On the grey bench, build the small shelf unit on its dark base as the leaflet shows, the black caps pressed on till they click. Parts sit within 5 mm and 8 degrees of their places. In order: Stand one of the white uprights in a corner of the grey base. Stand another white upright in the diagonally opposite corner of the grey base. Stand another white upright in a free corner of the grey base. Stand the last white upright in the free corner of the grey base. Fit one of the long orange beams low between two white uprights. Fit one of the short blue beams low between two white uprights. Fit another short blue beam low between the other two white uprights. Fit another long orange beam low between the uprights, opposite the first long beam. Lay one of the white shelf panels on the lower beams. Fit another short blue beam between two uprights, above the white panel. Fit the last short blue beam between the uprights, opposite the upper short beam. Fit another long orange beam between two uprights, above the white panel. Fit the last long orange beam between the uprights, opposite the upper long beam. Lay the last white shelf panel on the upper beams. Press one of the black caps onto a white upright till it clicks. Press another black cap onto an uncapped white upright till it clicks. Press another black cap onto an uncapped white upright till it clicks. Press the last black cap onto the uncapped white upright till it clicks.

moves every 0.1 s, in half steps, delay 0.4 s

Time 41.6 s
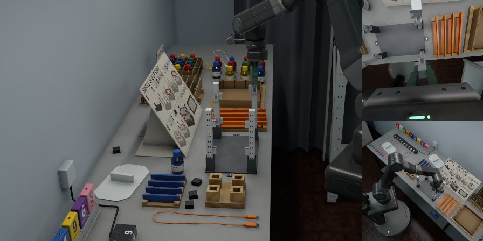C525 R561677704500600500516500599019e602564641

hold
hold
R501498496
hold
hold
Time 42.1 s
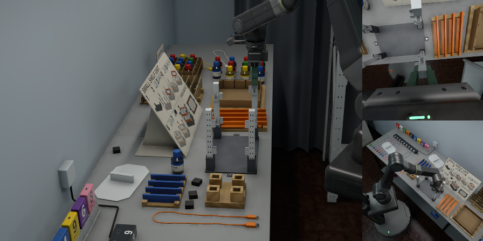C525 R561677704500600500516500599019e602564641

hold
R501514498
R501530498497500500500
R501532498
R502526497500500500518
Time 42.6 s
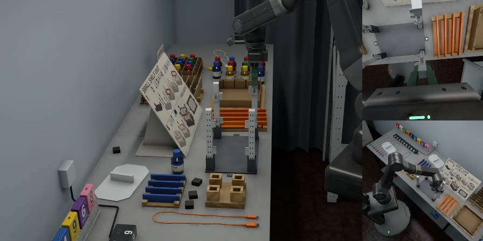C525 R561677703500600501516499599019e602564640

R501514496
hold
hold
hold
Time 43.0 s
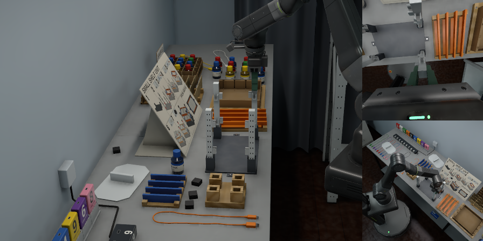C525 R561683704500600500516500599019e600566643

hold
R503496500
R503480500
R501460498
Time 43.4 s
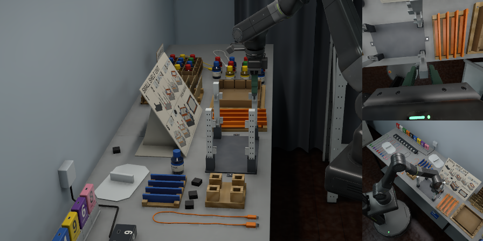C525 R561685703500600501516499599037e599566643

R500442497
R494436501500500500491
R476460510500500497500
R453492521499500494500
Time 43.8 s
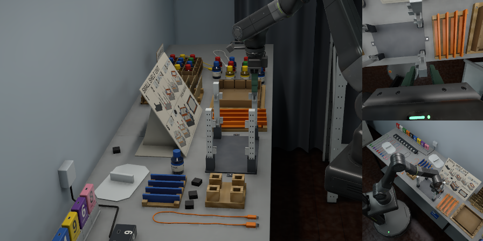C525 R561682704500600500516500599037e600566643

R436524535499498492500
R433544550497496490500
R450562567498498489500
R477570581500498490500
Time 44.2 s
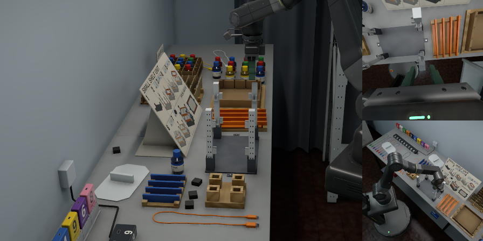C525 R557672705501600500516500599036e602564640

R504570591500496490500
R519570594500496490500
R524574593500498490500
R525578586499498492500
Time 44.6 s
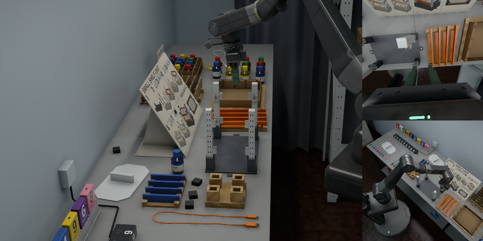C525 R545683718509600498514500599028e588576651

R522586569500498493500
R517588552502498494500
R509572526
R503550507
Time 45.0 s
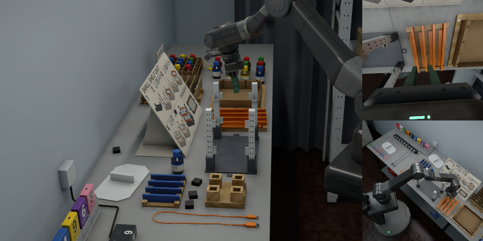C525 R548699738517598497512501599028e581594668

R500522497
R500506497
hold
hold
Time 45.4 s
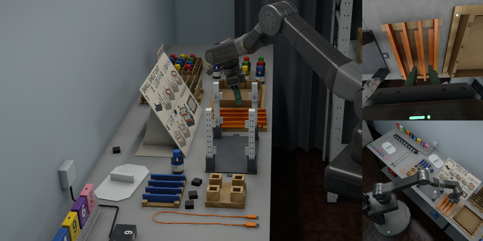C525 R551716748521598497511500599028e577611678

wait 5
R501508498
R501520498
R500532500
R500540500
R500536500
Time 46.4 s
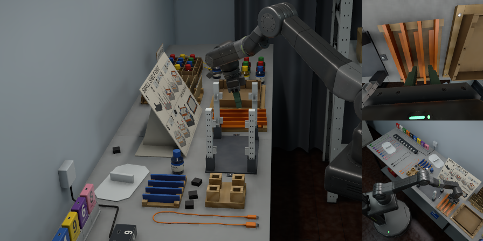C525 R551718748521598498511500599028e577613679

R503526500500500500471
R501514498
R501504498
R500500497
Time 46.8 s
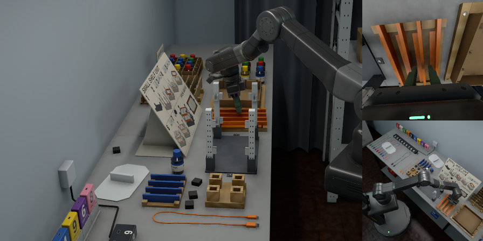C525 R551725748521598498511500599028e576618680

hold
hold
hold
hold
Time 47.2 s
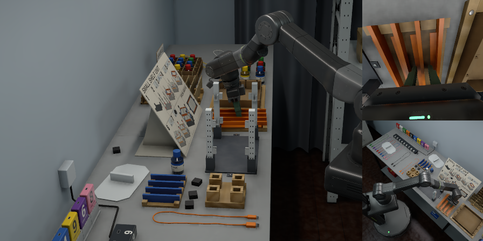C525 R551729748521598498511500599022e575620681

R501488498
R501472498
R501446498
R502424497
R509410491500506500500
R518406481500512500500
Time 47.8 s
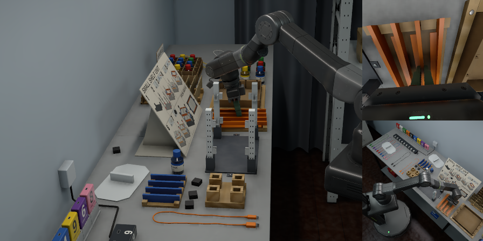C525 R551728748521598498511500599007e575620681

R537410465500524500500
R556418449500534500500
R567430440500542500500
R569438434498546499500
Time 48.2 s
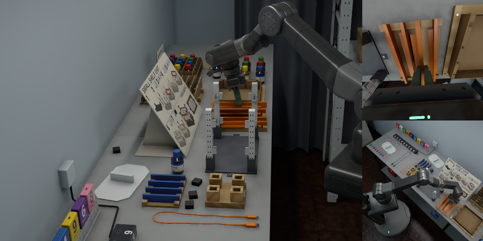C525 R552714748520598497513500599007e578611678

R569444431498546499500
R564444430498548499500
R555442426498550499500
R542442420500552500500
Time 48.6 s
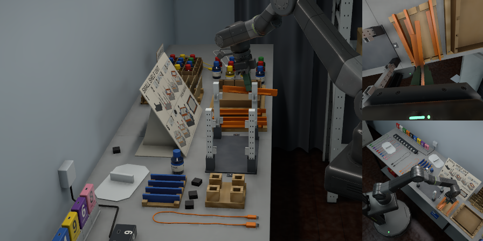C525 R562697738519598493535500594007e587592671

R526440415500552500500
R511438412498552499500
R495440411498552499500
R480442410500550500500
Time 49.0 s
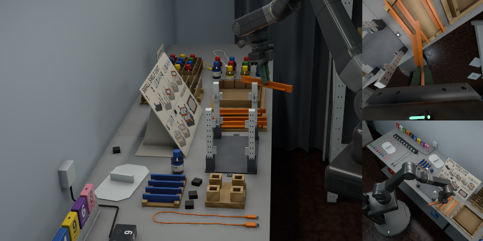C525 R576685723515598486566500575007e598576660

R465444411499550502500
R456450413497548500500
R452470412498548499500
R453494415500546500500
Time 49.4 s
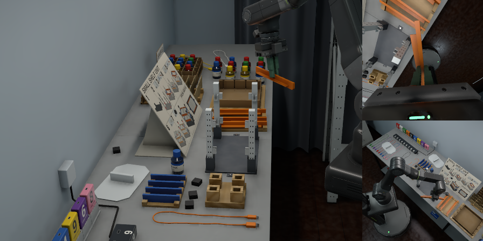C525 R579672705509598482590500544007e607564646

R460532428499538502500
R469570446499530502500
R480602466500520500500
R488618482500510500500
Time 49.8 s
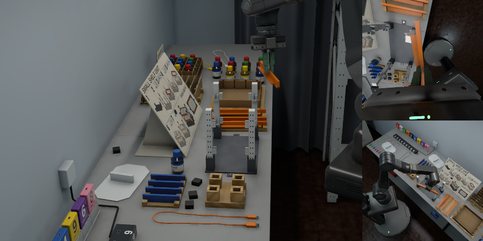C525 R570662686502598479600500509007e613557631

R496624492
R500618497
R501590498
R503556500
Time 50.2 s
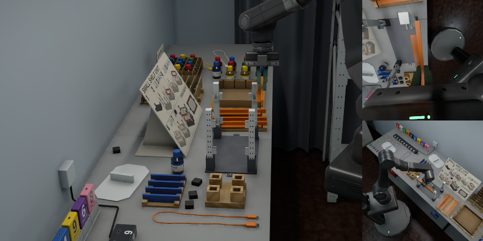C525 R563676674497598479599500485007e608558630

R504526498
hold
hold
R500496500
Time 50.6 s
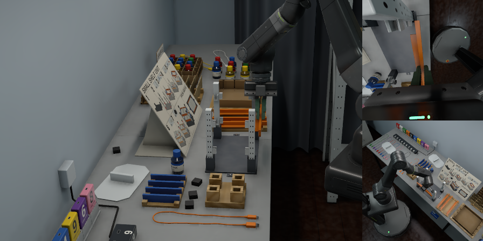C525 R562701673497598479599500484007e594567641

hold
hold
hold
hold
hold
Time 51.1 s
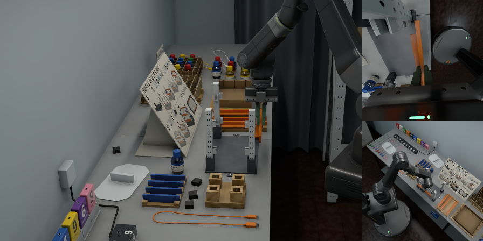C525 R562704673497598479599500484007e592569642

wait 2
R496502502500504503500
R490506503500506503500
R488508504500508500500
R490506500500506500500
R492502497500504500500
R495500494
R491500496500498500500
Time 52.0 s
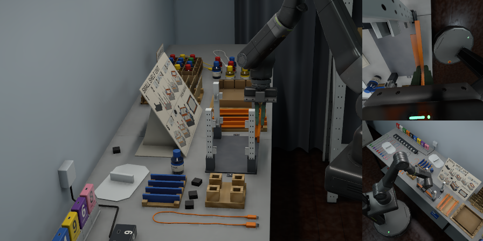C525 R561705674495598480598501482007e592570643

R487502501500494500500
R488504504500492500500
R490508503500494500500
R494518501
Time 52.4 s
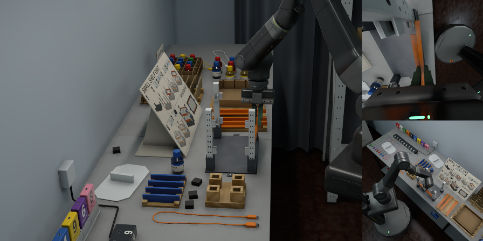C525 R559706673495598480598501479007e590571643

R498524499
R501524498
R503518500
R503510500
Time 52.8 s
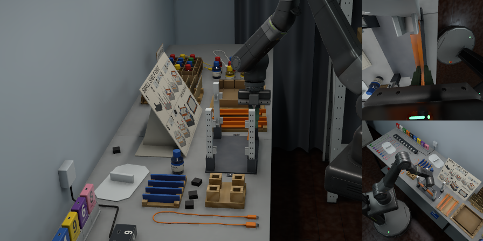C525 R556708674496598479599500483007e588572644

hold
hold
R501502498500498500517
hold
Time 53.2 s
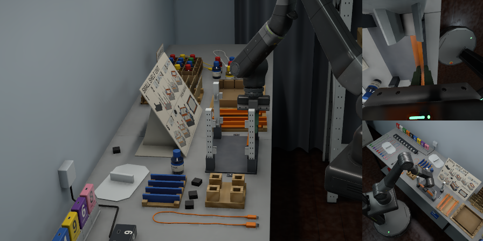C525 R556713674496598479599500483007e585576646

hold
hold
R501490498
R501472498
R501446498
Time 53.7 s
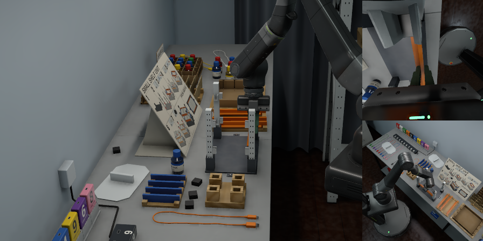C525 R556713674496598479599500484020e585576646

R503416500
R503396500
R503388500
R501388498
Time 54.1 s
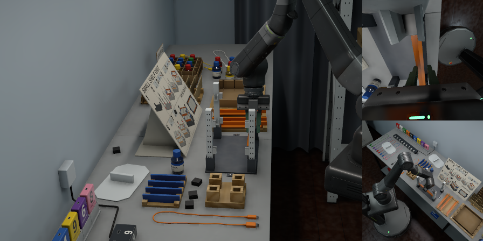C525 R556711674496598479599500484024e586574645

R501390498
R501406498
R501434498
R501464498
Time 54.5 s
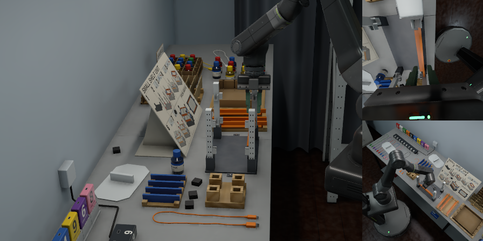C525 R556690674496598480599501484024e597564636

hold
hold
hold
hold
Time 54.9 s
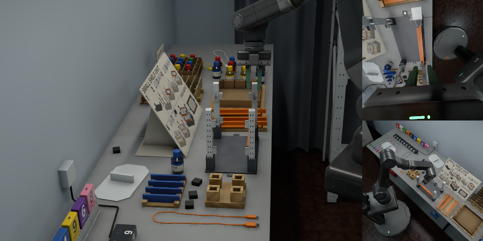C525 R556670674496598479599501484024e607558629

B500500501
B502501508
B506501521
B510502537
B513504550
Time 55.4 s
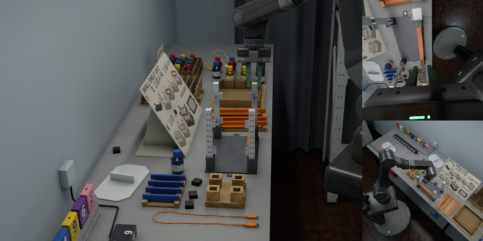C525 R556669674496598479599500484024e608558628

B516505561
B518505568
B519506571
B519506571
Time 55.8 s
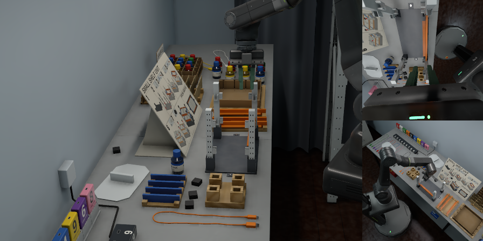C525 R550669669497598479600501490024e604558627

R501498498 B518505568
B516504561
B513504550
B509503537
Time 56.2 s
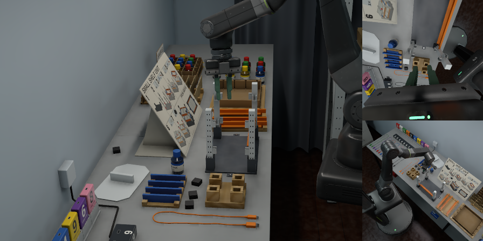C525 R527669647502598479599500513024e591558619

B505502522
hold
hold
hold
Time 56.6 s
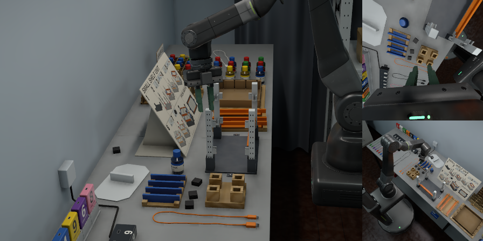C525 R513669627506598480596500530024e581558610

hold
hold
hold
R498496496500492500504
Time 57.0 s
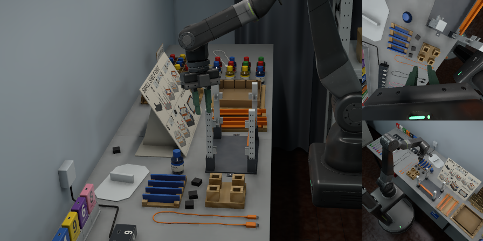C525 R512669624506598480595500532024e579558607

R493496493500484500500
R481520482500472500500
R468546470500462500500
R457566464500458500500
R455572463500456500500
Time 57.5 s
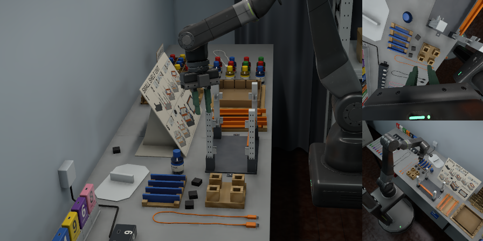C525 R512669624507598480594500534024e579558607

R456574462500454500500
R456574462500452503500
R456574462500454503500
R455574463500454500500
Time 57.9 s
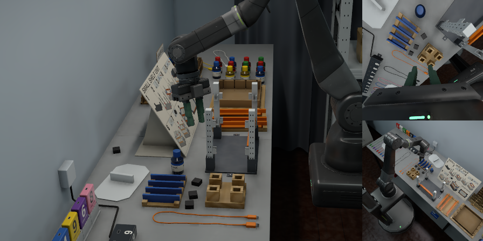C525 R505677618512598483582500557028e568563605

R455574463500454500500
R457574464499454502500
R463568469500458503500
R470560476502466501500
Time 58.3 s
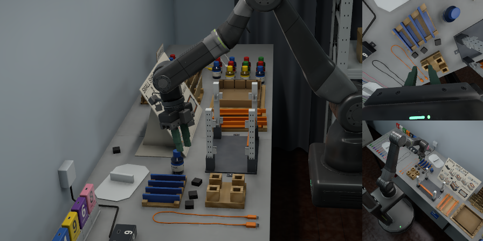C525 R495694610517598488557500582028e551574601

R482546487500478500500
R495534497499490502500
R502518501
hold
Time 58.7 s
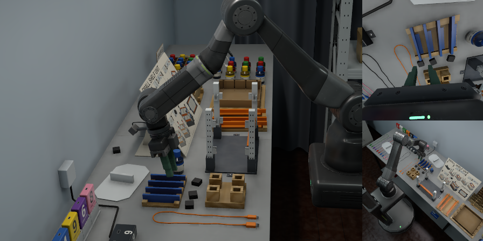C525 R485710602520598494527500596028e538587594

R502498501500500500500
hold
hold
hold
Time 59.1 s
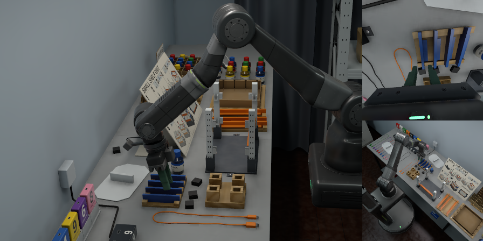C525 R482718600520598497516500599028e533593592

hold
R503498502
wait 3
R502510501
R502522501
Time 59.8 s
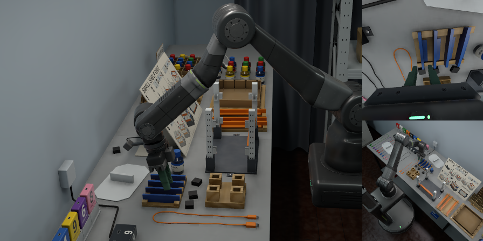C525 R483718601521598497516500599028e533593592

R504534501
R504540501
R504536501500498500500
R503526502499498502472
R502514501
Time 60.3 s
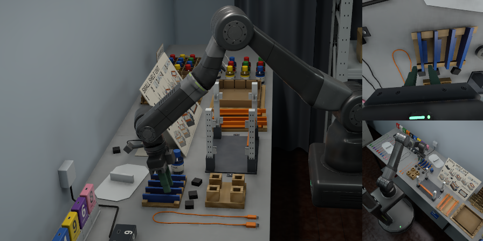C525 R483721601521598497516500599028e532594592

R502506501
hold
hold
hold
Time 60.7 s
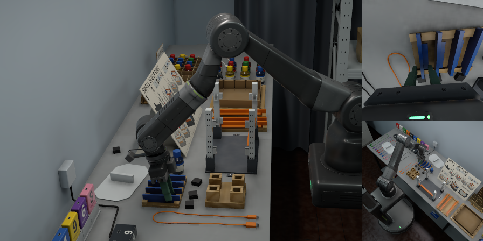C525 R483728601521598497515500599028e529599592

hold
hold
R503486500
R503470500
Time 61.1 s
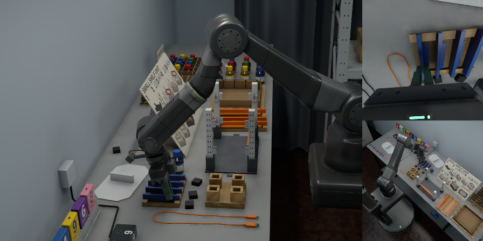C525 R483729601520598497515500599007e529599592

R502446501
R503424502
R512402504
R527388507
R556400515
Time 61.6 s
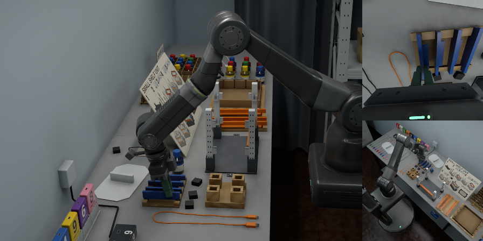C525 R483725601520598497515500599007e530597592

R586426524
R608458530
R621482534501500498500
R624498539
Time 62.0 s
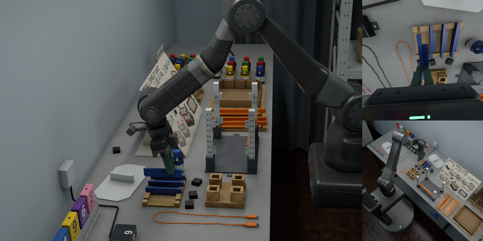C525 R487704602520598497515500599007e540584593

R621504547
R612506563
R601506579
R575506598
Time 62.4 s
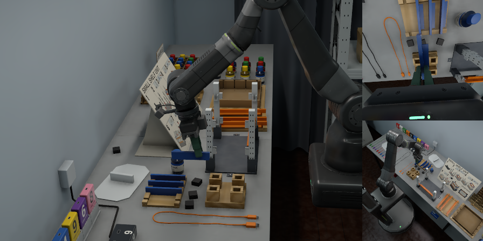C525 R511696609520598497515500599007e557570597

R551506607
R530510590
R516516560
R507526532
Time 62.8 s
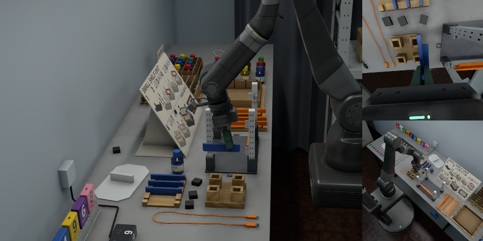C525 R534698623520598496515500599007e568563604

R502532511
R500522500
hold
hold
